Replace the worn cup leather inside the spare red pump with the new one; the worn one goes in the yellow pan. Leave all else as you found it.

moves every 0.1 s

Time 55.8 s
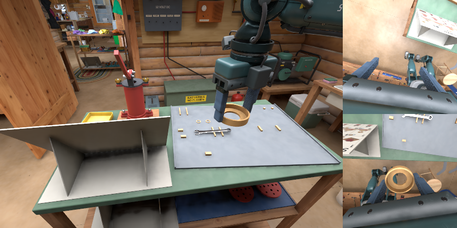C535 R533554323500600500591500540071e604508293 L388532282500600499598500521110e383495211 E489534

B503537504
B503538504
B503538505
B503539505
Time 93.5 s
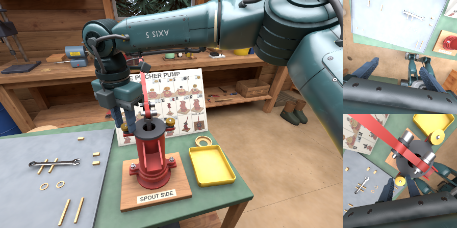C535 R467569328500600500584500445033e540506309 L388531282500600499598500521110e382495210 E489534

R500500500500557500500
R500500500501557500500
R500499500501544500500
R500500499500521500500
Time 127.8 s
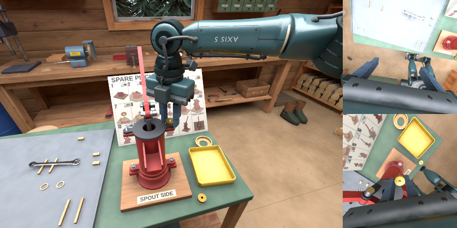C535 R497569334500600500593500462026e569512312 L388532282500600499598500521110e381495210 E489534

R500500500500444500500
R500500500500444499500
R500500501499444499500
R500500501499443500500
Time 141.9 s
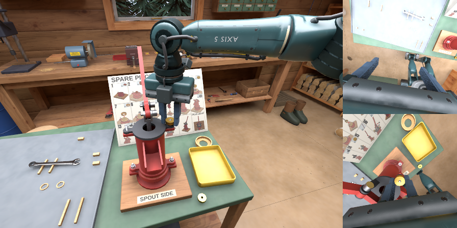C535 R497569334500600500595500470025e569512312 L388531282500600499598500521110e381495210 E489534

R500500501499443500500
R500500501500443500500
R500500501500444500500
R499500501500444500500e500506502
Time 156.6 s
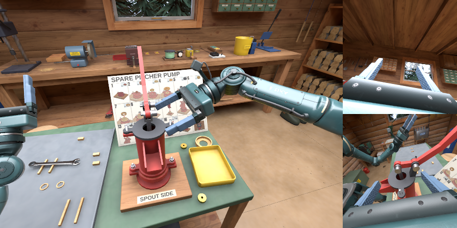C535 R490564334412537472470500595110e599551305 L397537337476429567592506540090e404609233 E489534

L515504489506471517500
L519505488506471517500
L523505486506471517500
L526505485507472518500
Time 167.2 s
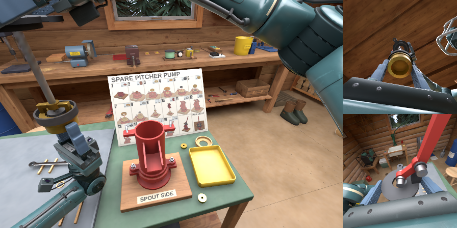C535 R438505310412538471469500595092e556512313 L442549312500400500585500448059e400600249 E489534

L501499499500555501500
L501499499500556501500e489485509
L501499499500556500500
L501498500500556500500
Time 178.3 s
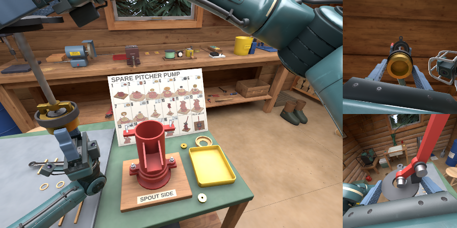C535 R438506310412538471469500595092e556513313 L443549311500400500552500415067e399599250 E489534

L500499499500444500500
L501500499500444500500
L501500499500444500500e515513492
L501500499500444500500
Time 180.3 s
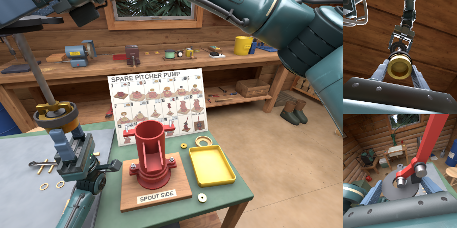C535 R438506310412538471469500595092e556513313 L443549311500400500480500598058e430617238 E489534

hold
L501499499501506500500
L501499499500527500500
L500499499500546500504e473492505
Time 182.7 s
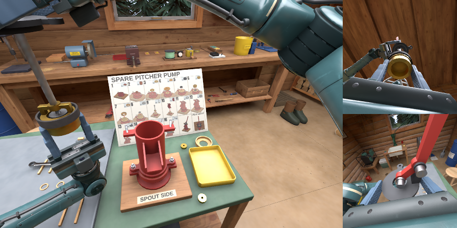C535 R438506310412538471469500595092e556513313 L443550311499400500421500439058e393589256 E489534

L501499499500556501500
L501498499501555501500e495486509
L501498500501555501500
L501498499500549501500
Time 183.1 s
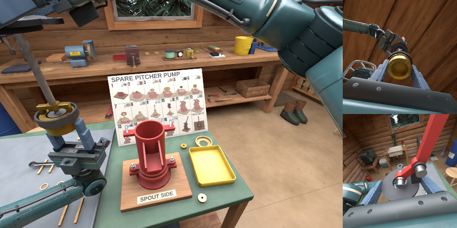C535 R438505310412537471469500595092e556513313 L443550312500400500401500517058e392584260 E489534

L501499499500528501500
hold
L501499499501501500500
hold
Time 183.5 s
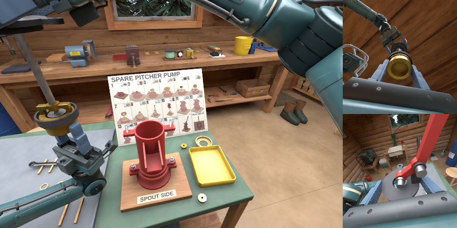C535 R438506310412538471469500595092e556513313 L443550312500400500409500541058e391583260 E489534

hold
L500498499500500501510
L500498499500500501509
hold
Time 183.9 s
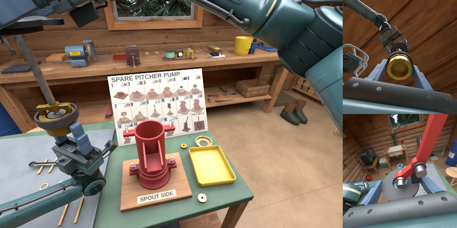C535 R438506310412538471469500595092e556513313 L443549311500400500409500541066e391583260 E489534

L501500499
L501500499501499500500
L501500499501484500500
L500499499500462500500
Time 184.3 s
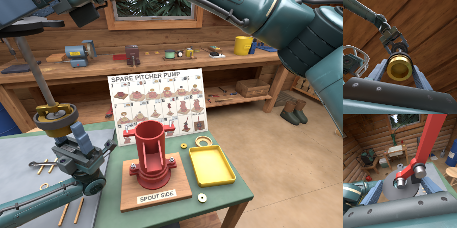C535 R438506310412538471469500595091e556513313 L443549311500400500405500533067e391584260 E489534

L501500499500448500500e502508494
L501500499500445500500
L501500500500445500500
L500500499500445500500
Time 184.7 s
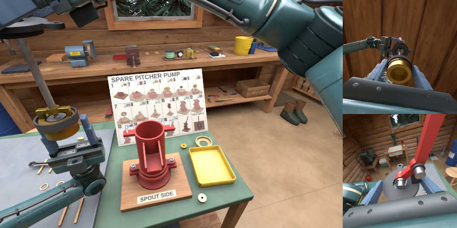C535 R438506310412538471469500595091e556513313 L443550311500400500406500466067e393588257 E489534

L500499499500444500500e504511493
L501499499500444500500
L501499499500445500500
L500500499501445500500
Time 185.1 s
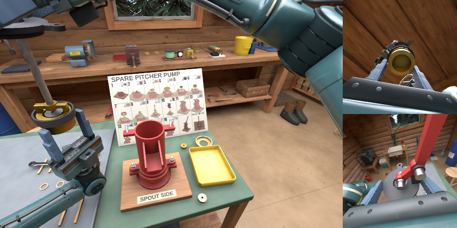C535 R438506310412538471469500595091e556513313 L443549311500400500471500404067e395593254 E489534

L500500499501444500500e507511493
L501500499500445500500
L501499499500445500500
L501500499500445500500
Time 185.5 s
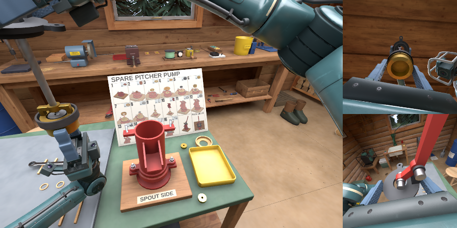C535 R438506310412538471469500595091e556512313 L443549311500400500550500414067e399599250 E489534

L501500499500445500500e511512491
L500500499500445500500
L500499499500445500500
L501500499500444500500
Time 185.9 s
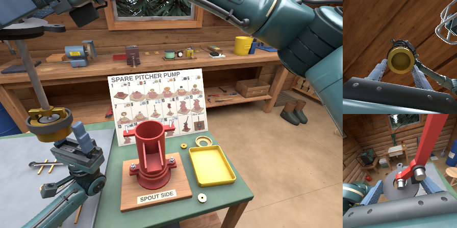C535 R438506310412538471469500595091e556513313 L443549311500400500597500477067e405605246 E489534

L501500499500445500500e516513492
L501500499500445500500
L501499499501445500500
L501499499501445500500
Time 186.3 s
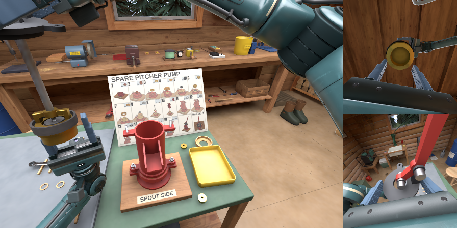C535 R438506310412538471469500595091e556513313 L443549311500400500583500556067e413610243 E489534

L501500499500445500500e522511492
L501500499500445500500
L500500499500445500500
L500500499500445499500
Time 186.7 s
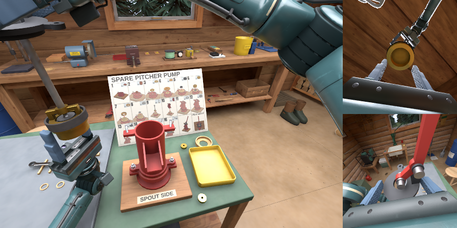C535 R438506310412538472469500595091e556512313 L443549311501400500516500599067e423615239 E489534

L501500499500461499500e520505497
L501499499500483500500
hold
hold
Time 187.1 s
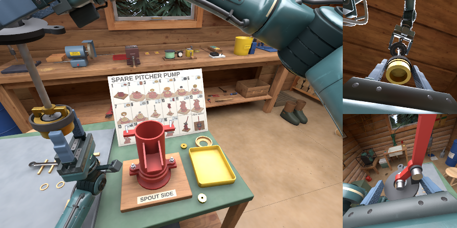C535 R438506310412538471469500595090e556513313 L443549311500400500480500598067e428617238 E489534

R501503497500499498460
R500506500500500498460
R501499499501500500460 L500500499500500500500
R502499499501500500460
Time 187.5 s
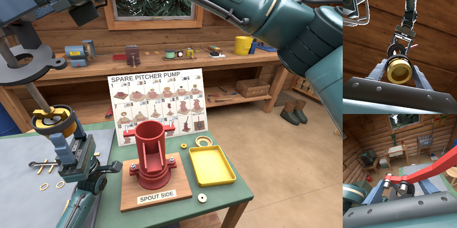C535 R438505310412538471469501595083e556513313 L443551311500400499480499598067e429616239 E489534

R502499500501500500460
R501499500501500500460
R501499499501500500460
R501499498501500501460
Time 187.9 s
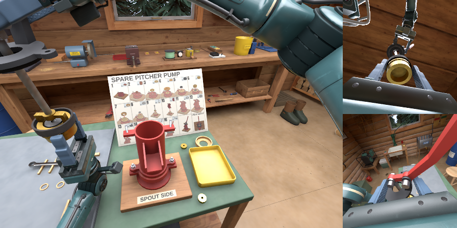C535 R438505310412538471469501595064e556513313 L443551311500400499480499598067e429616239 E489534

R501499498501500501460
R501499499501500500460
R501498499501500500460
hold
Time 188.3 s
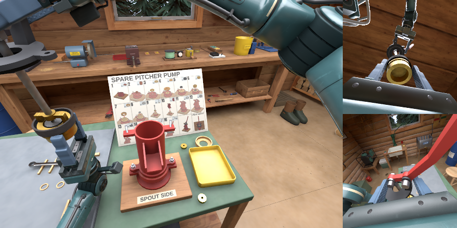C535 R438506310412538472470501595064e556513313 L443551311500400499480499598067e429616239 E489534

hold
R501499499
hold
hold
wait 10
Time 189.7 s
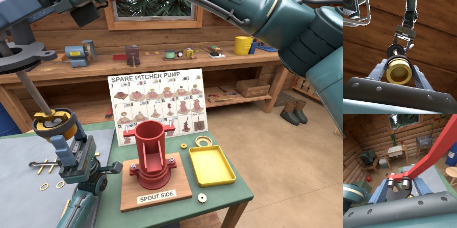C535 R438506310412537472470501595064e556513313 L443551311500400498480498598067e429616239 E489534

hold
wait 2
L500496500499500500494
hold
L501496501498500500500
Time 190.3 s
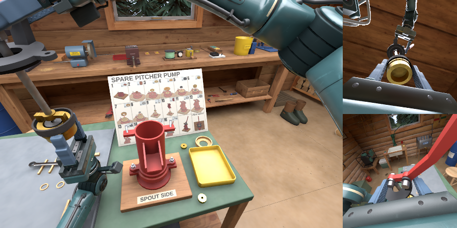C535 R438506310412538472470501595064e556513313 L443551311500400498480498598065e429616239 E489534

hold
hold
R500499501 L500496500
R500499503
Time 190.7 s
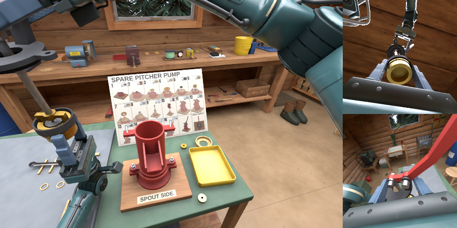C535 R438506311412537471470501595064e556513313 L443551311500400499480499598065e429616239 E489534

R500499505
R501500507
R501500508
R500500508
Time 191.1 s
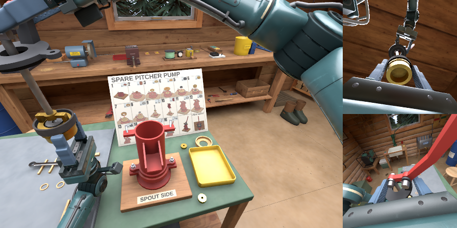C535 R438506314412537471469502595064e555514314 L443552311500400500480500598065e429617238 E489534

R500500506
R500500504
R500500502
hold
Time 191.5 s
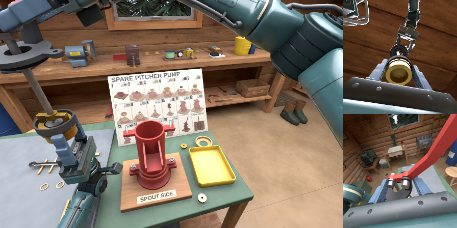C535 R438506315412537471469502595064e554514314 L443552311500400500480500598065e429617238 E489534

hold
hold
R501499500
hold
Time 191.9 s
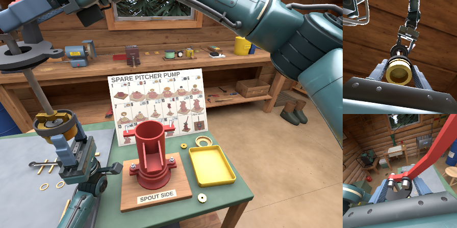C535 R438506316412537471469502595064e554514314 L443552311500400500480500598065e429617238 E489534

hold
hold
hold
hold
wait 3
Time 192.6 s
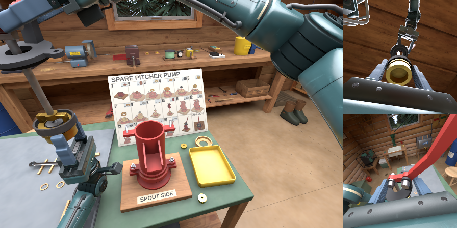C535 R438506316412537471469501595064e554514314 L443552311500400500480500598065e429617238 E489534

hold
hold
hold
hold
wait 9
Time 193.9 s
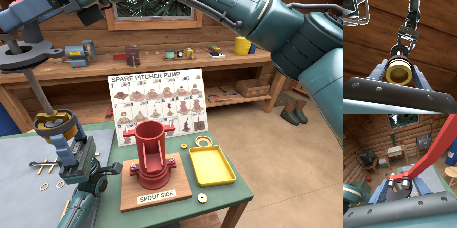C535 R438506316412538471470501595064e554514314 L443552311500400500480500598065e429617238 E489534

hold
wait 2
L501499499
hold
hold
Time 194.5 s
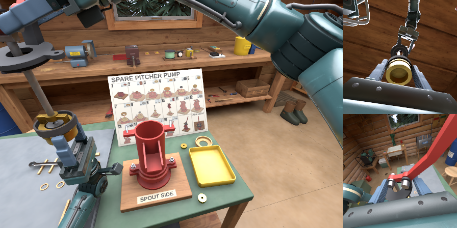C535 R438507316412538471469501595064e554514314 L443552311500400500480500598065e429617238 E489534

hold
L501499499500500500500
hold
hold
L500498499
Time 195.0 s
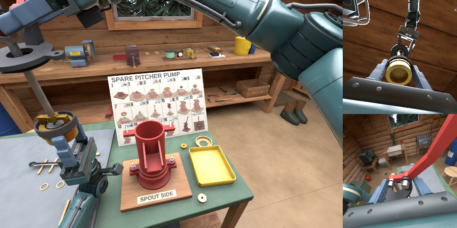C535 R438507316412538472470501595064e554514314 L443553311499400500480500598065e429617238 E489534

R501496499 L500498499500500500510
L500498499500500500504
hold
hold
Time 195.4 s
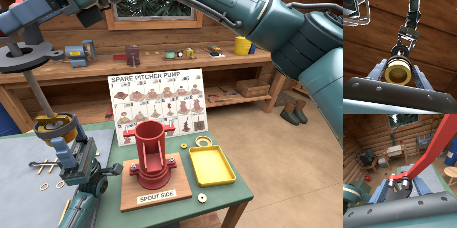C535 R438507316412538472470500595064e554514314 L443553311499400499480499598069e429617238 E489534

L501497501500500501500
L501498501
L500501500
L498503499
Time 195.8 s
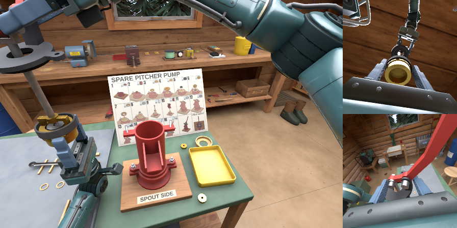C535 R438507316412538472470500595063e554514314 L443553311500400499480499598069e429617239 E489534

L496502498
R501497498500499501460 L495500498
R501503497500499499460 L495495499
R500506498500499499460 L496493500
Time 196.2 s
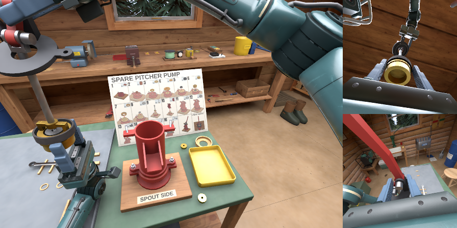C535 R438504316411536472470500595035e554514314 L441556310501400498480498598069e428617238 E489534

R500507498
hold
hold
hold
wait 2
